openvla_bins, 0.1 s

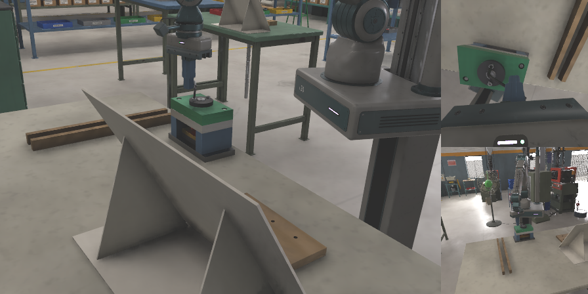R -81 -160 1149, -3 92 40, -78 -27 57, 0. Base. Camera 1294, 3 -91 -40

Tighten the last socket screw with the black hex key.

144 131 122 128 128 128 0 128 128 128
